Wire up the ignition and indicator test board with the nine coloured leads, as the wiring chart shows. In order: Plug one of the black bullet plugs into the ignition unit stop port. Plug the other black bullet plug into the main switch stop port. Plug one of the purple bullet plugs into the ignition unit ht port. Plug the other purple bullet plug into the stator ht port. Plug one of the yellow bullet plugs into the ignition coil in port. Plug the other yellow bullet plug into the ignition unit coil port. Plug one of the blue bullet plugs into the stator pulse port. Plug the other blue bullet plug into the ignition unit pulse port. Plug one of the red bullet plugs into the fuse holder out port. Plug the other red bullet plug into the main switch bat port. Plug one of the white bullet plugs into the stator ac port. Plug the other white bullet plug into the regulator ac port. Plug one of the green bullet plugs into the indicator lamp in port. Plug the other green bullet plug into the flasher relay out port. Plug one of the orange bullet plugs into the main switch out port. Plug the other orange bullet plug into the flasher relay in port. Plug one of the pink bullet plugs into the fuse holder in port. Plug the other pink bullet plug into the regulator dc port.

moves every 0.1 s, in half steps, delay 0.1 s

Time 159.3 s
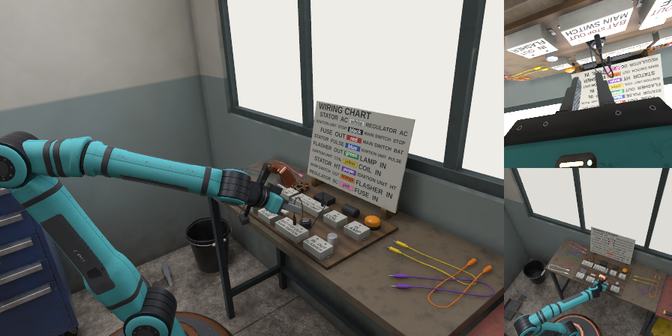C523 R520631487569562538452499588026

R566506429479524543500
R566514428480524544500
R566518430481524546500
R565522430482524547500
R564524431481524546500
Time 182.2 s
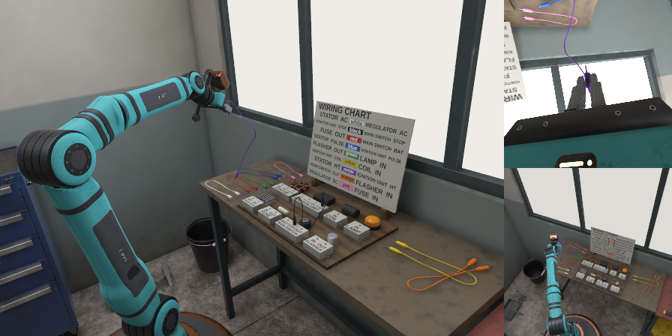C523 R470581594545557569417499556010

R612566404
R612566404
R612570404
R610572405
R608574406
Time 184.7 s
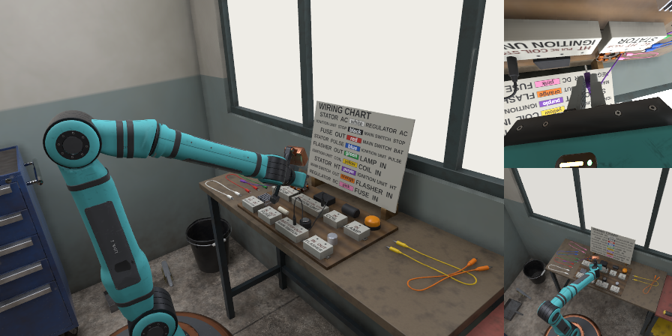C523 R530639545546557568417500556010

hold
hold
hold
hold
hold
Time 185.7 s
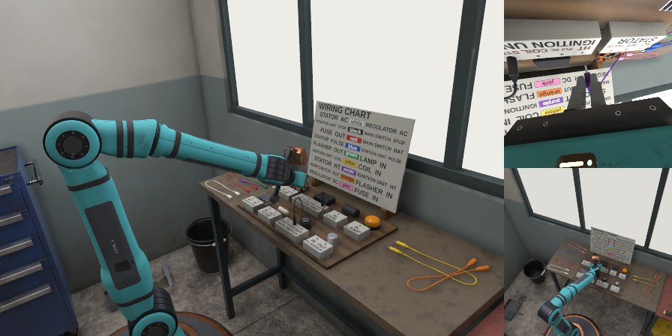C523 R530639545546557568417500556010

hold
hold
hold
hold
hold
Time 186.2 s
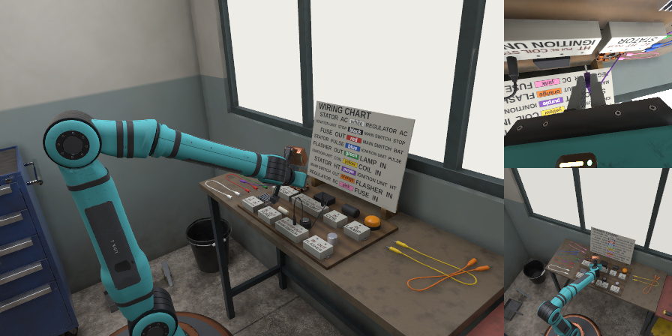C523 R530639545546557568417500556010

hold
hold
hold
hold
hold
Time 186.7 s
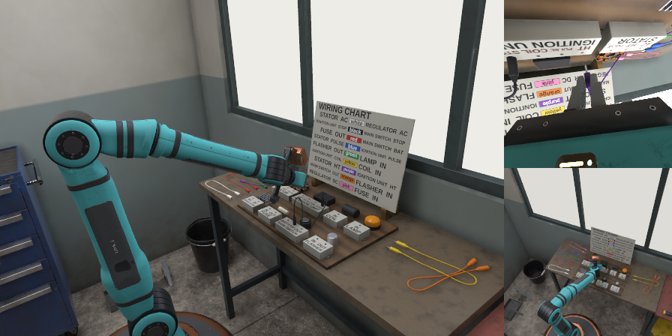C523 R530639545546557568417500556010

R497508495
R494520492
R494528492
R496528493
R498524497
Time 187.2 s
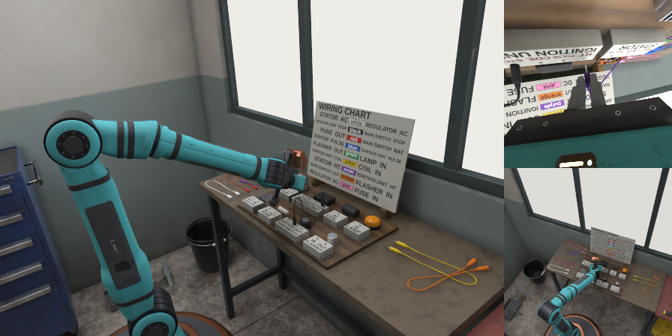C523 R529642544546557568417500556010

R498524497
R497524499
R497524499
R497524499
R499524498
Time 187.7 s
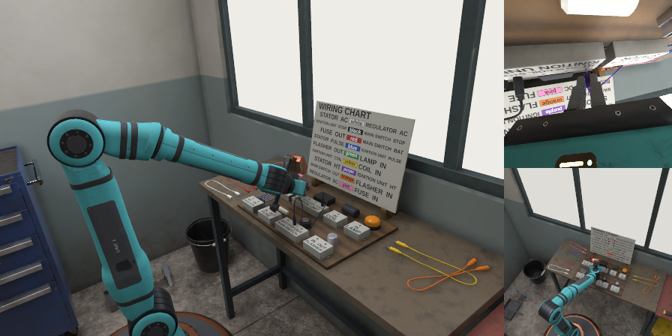C523 R529646544546556568417500556010

R499520498
hold
R499504498
R497498499
R497496499
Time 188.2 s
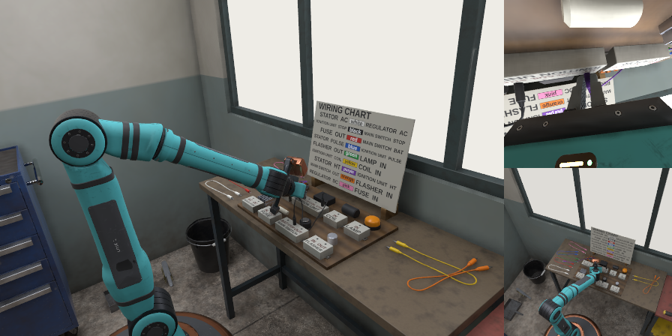C523 R529648544546556569417500556010

hold
hold
hold
hold
hold
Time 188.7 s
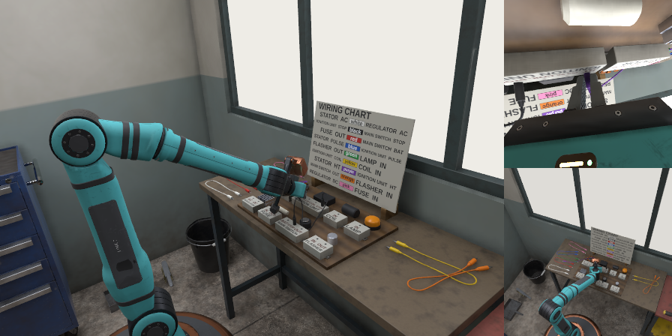C523 R529648544546557568417500556010

hold
hold
hold
R499496498500500500510
hold
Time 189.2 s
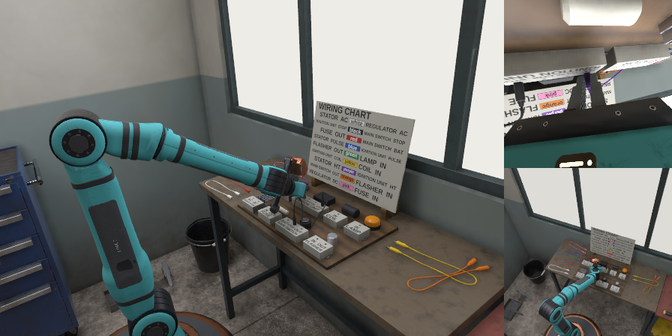C523 R529648544546557568417500556017

hold
hold
R492484491
R482460476
R474428472497500502500
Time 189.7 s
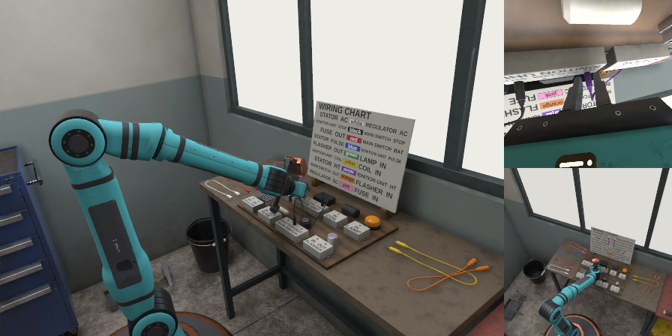C523 R529647543546557568417500556020

R470400481490500507500
R469400501480500513500
R468428521468502521500
R466460532462504526540
R464486539457506529540
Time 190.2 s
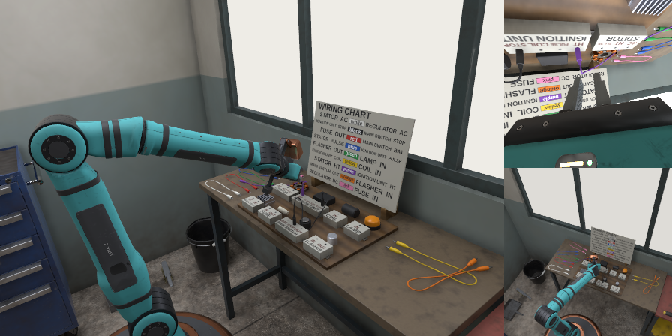C523 R523631543540569560417499556023

R463496542455510530540
R461498542457512532535
R459498543457516533500
R459500545457518533500
R458500547460522533500
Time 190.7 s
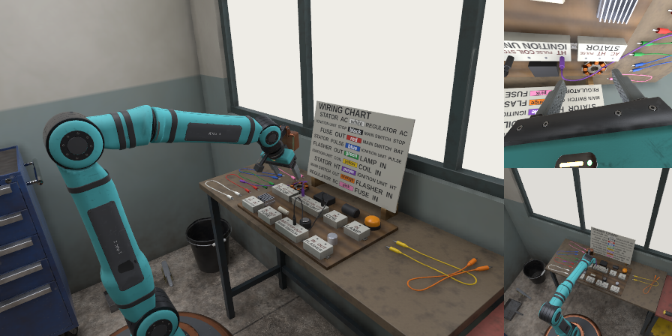C523 R516631552527589535422499562080

R457500549462524533500
R456498550465528532500
R455498549466530534500
R454496550468532533500
R455496551473536535500
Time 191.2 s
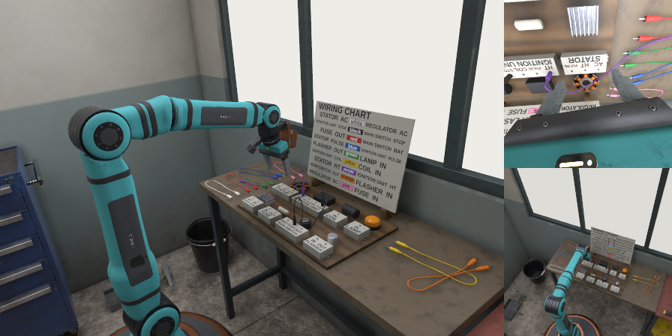C523 R508632561511599510434500575080

R454496550477538533500
R456496549479542532500
R455496549483542530500
R455494547486546529500
R457494544489546528500
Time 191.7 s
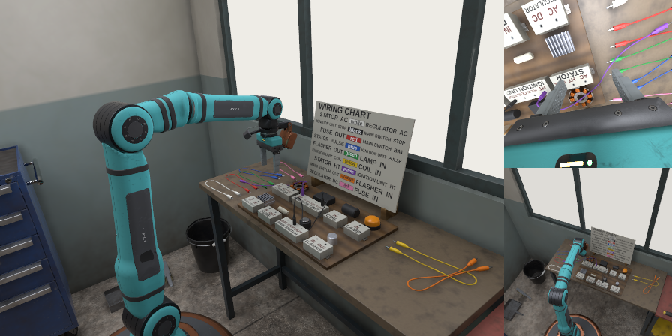C523 R501631570494600497454500589080

R458494544490548526500
R460494544493550523500
R460496543495552521500
R460494541497552520500
R461494541498552518500
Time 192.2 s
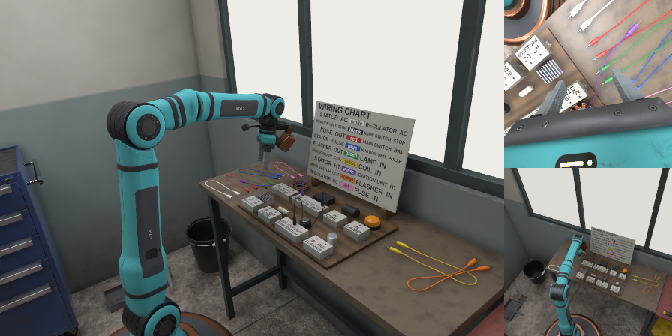C523 R493631578477597496484500599080

R463494540500554516500
R464494538501554514500
R462494536502554512500
R465494535503554510500
R465496536503554508500
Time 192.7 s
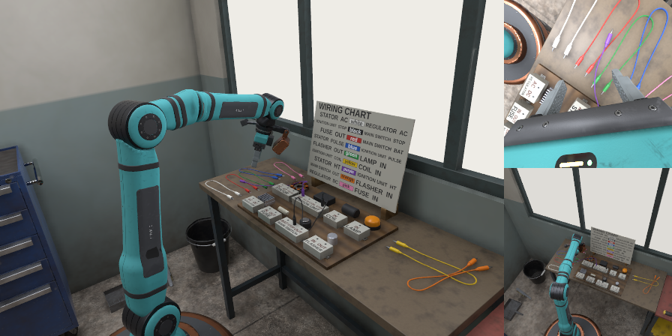C523 R487630585468595506518500598080

R467496534503556505500
R468496533504556505500
R469496531503556503500
R468494530504554503500
R468496529501554502500
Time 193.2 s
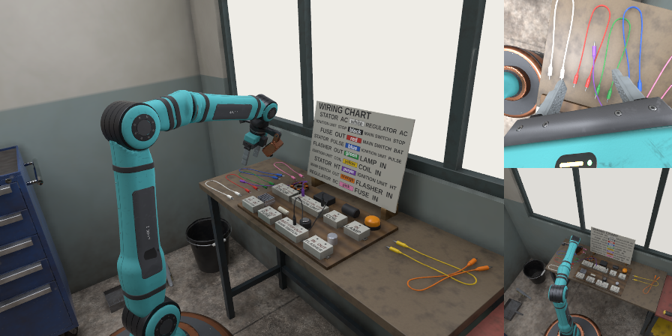C523 R480630592470593520555500584080

R473496525501546502500
hold
hold
hold
hold
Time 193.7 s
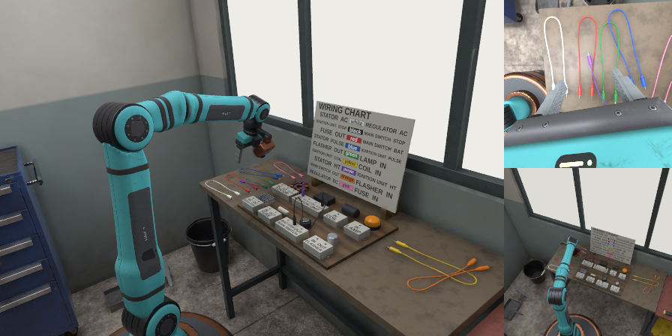C523 R477630596474593526570500571080

hold
R489532511506498506460
R479568524510496510460
R470602535514496514460
R467612538515496516480
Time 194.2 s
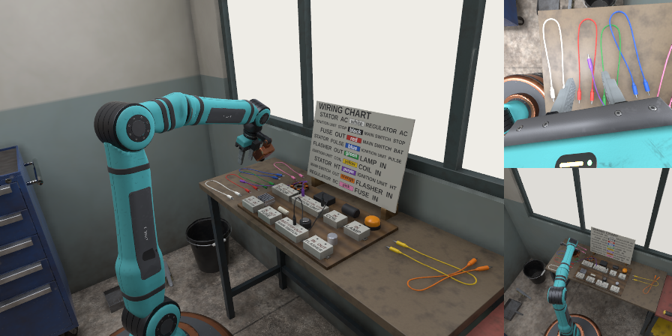C523 R475637599470591529569500572027

R470612532514496514500
R474604525512496513500
R483584516
R491562508
R496538501
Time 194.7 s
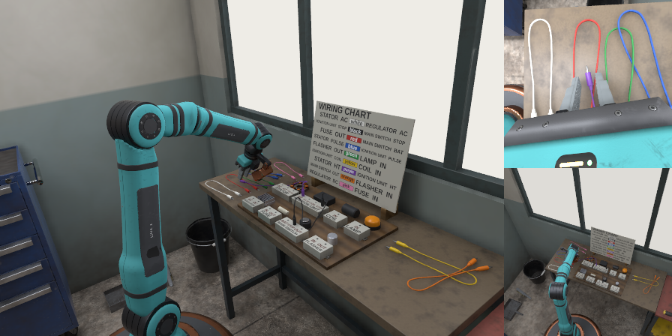C523 R471655603462586534568500574026

hold
hold
R499502499500500500474
hold
hold
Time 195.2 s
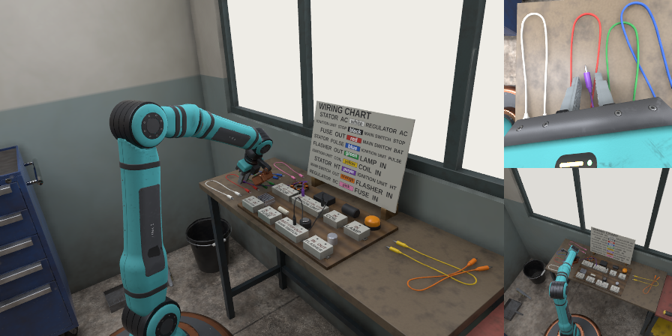C523 R471658604462586535568500574014

hold
R499496499
R499486499
R500474497
R503454494
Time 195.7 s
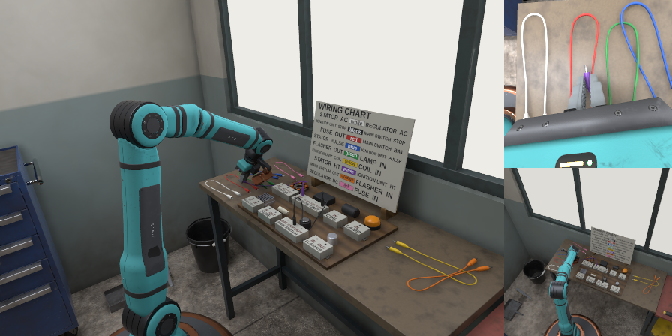C523 R471658604462586535568500574009

R506444492
R505450493
hold
hold
hold
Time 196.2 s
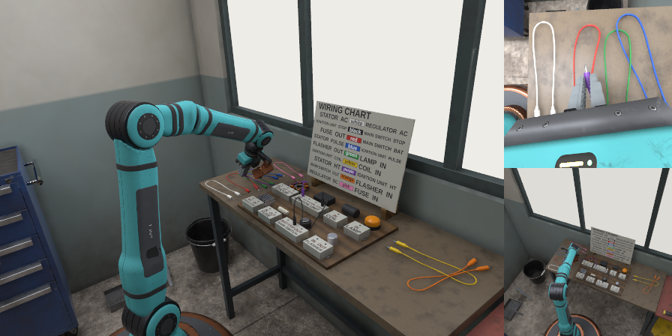C523 R472650603462586535568500574009

hold
hold
hold
hold
hold
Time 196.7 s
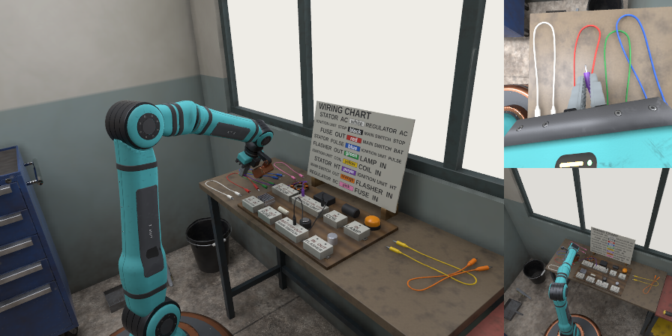C523 R472650603462586535568500574009

hold
hold
hold
hold
hold
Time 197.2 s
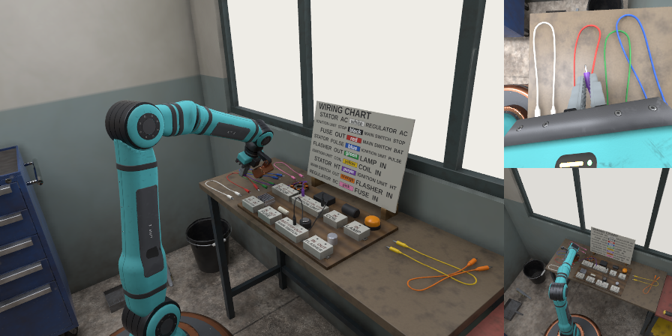C523 R472650603462586535568500574009

hold
hold
hold
hold
hold
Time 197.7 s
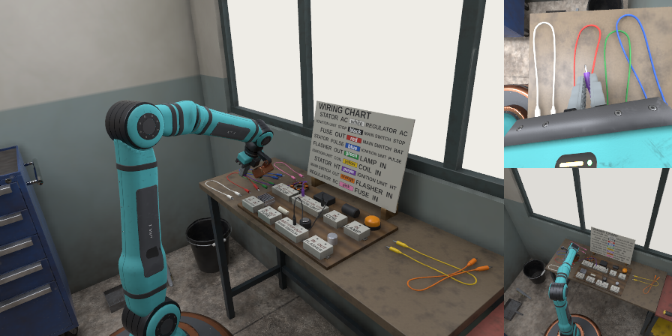C523 R472650603462586535568500574009

hold
hold
hold
hold
hold
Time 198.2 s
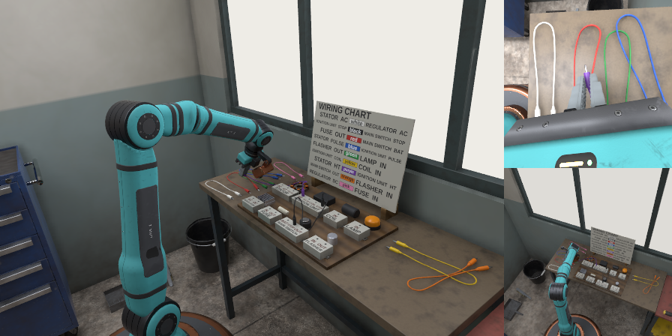C523 R472650603462586535568500574009

hold
hold
hold
hold
hold
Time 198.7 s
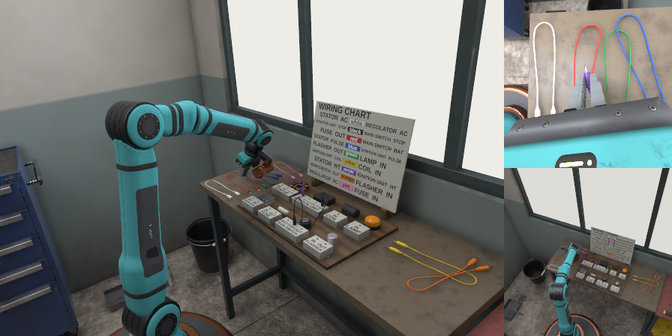C523 R472650603462586535568500574009

hold
hold
hold
hold
hold
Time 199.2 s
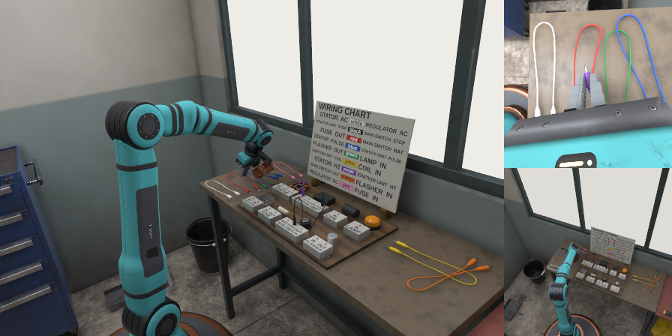C523 R472650603462586535568500574009

hold
hold
hold
R502496496500498497500
R516492485492494488500
R529488473481488477500
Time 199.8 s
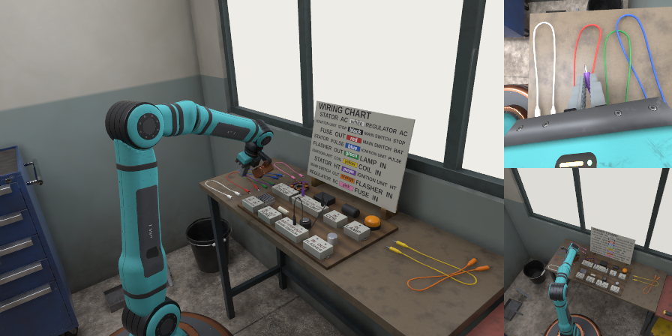C523 R472650603462586534567500574009

R543484461473482468500
R550482456468480461500
R552482454468478459500
R552480453469478458500
R552478453470478457500
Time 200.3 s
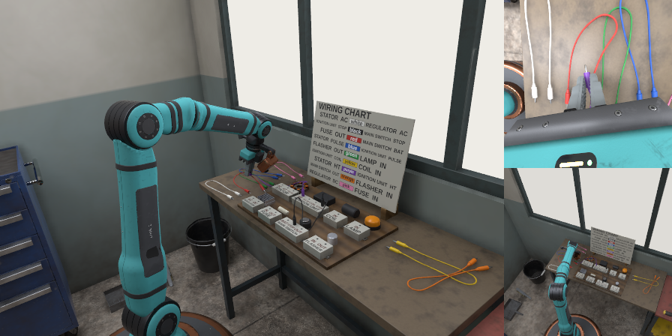C523 R480648596478596516559500581009

R553476453471478455500
R553474453474478453500
R553474453475478452500
R551474452477478453500
R551474452477478453500
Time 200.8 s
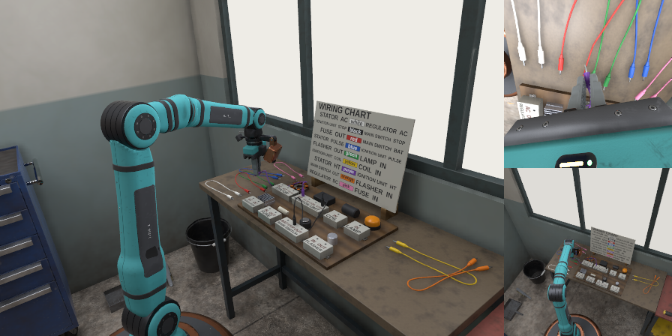C523 R490644587505600498547500589009

R551474454477478451500
R553472453479478450500
R552470453480478450500
R551468451482478449500
R551468453483478449500
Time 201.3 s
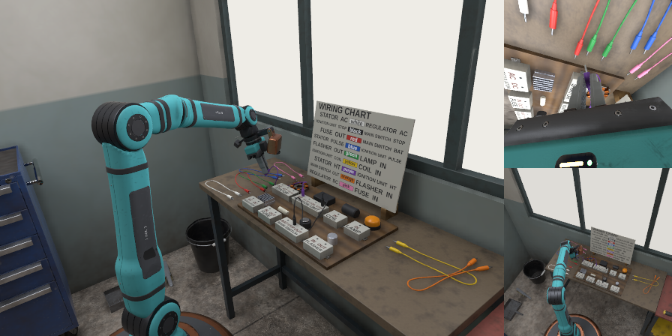C523 R499640580533594488535500594009

R552468453485478450500
R550468453488476449500
R551468453490476449500
R550468453491476447500
R549470453491478449500
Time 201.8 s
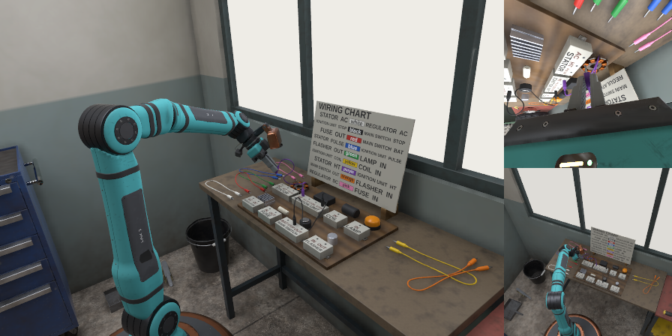C523 R509635571562577487521500598009

R547488455493480450500
R540508459496482458500
R527534472496486470500
R512546485
R503540494499496492500
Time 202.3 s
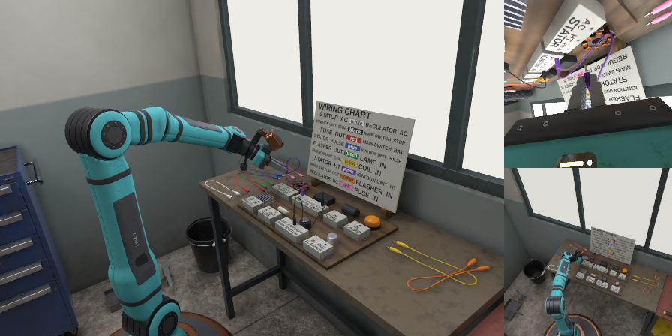C523 R518634563584554494508500600009

hold
hold
hold
hold
R494510498
